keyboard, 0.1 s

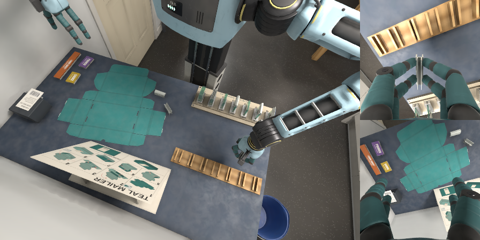R -378 420 548, 0 100 0, 81 0 -58, 112, tips 19 -66 131, 19 66 131, -19 66 131, -19 -66 131. L 267 698 186, 0 100 -1, -75 0 66, 6, tips 19 10 130, 19 -12 131, -19 -12 131, -19 11 130. Base. Camera 830, 2 90 43, 100 -2 0

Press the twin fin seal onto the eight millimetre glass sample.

L> d3 r4 w8 q1 x6
